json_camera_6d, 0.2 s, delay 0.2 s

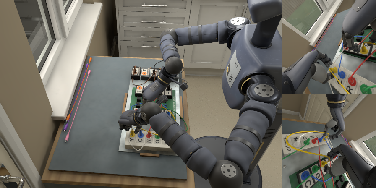R 51 67 1182, -1 70 71, -86 36 -36, 22, tips 15 28 125, 23 65 126, 7 66 125, -10 41 66, -22 39 59. L -36 145 1104, 0 70 71, 77 45 -45, 22, tips 15 -28 124, 24 -65 125, 6 -65 126, -10 -40 66, -21 -40 59. Base. Camera 977, 1 -70 -71
{"right": {"position": [0.051, 0.067, 1.182], "rotation": [0.507, 0.617, -0.602, -0.862, 0.358, -0.359], "gripper": 0.022, "thumb": [0.015, 0.028, 0.125], "index": [0.023, 0.065, 0.126], "middle": [0.007, 0.066, 0.125], "ring": [-0.010, 0.041, 0.066], "little": [-0.022, 0.039, 0.059]}, "left": {"position": [-0.036, 0.145, 1.104], "rotation": [0.639, -0.548, 0.539, 0.769, 0.453, -0.451], "gripper": 0.022, "thumb": [0.015, -0.028, 0.124], "index": [0.024, -0.065, 0.125], "middle": [0.006, -0.065, 0.126], "ring": [-0.010, -0.040, 0.066], "little": [-0.021, -0.040, 0.059]}, "base": [0.000, 0.000, 0.000]}

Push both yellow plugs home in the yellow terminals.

{"right": {"position": [0.052, 0.070, 1.184], "rotation": [0.507, 0.617, -0.602, -0.862, 0.357, -0.360], "gripper": 0.022, "thumb": [0.015, 0.029, 0.124], "index": [0.023, 0.066, 0.125], "middle": [0.007, 0.066, 0.125], "ring": [-0.010, 0.041, 0.065], "little": [-0.021, 0.039, 0.059]}, "left": {"position": [-0.035, 0.148, 1.107], "rotation": [0.639, -0.549, 0.539, 0.769, 0.452, -0.451], "gripper": 0.021, "thumb": [0.015, -0.029, 0.124], "index": [0.024, -0.065, 0.125], "middle": [0.006, -0.066, 0.125], "ring": [-0.010, -0.040, 0.066], "little": [-0.022, -0.039, 0.060]}, "base": [0.000, 0.000, 0.000]}
